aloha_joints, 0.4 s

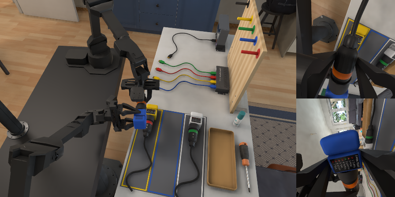R joints 83 49 79 -99 84 30, 322 44 157, 100 7 6, 7 -15 -99, 53. L joints 51 14 96 2 64 -39, 328 126 154, 5 -11 -99, 100 1 5, 38. Camera 399 -417 847, -5 63 -78, 100 8 0
[0.894, 0.239, 1.670, 0.034, 1.115, -0.688, 0.57, 1.452, 0.859, 1.370, -1.732, 1.457, 0.522, 0.80]

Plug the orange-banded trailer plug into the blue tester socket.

[0.895, 0.242, 1.665, 0.035, 1.117, -0.688, 0.42, 1.453, 0.862, 1.367, -1.735, 1.456, 0.518, 0.64]
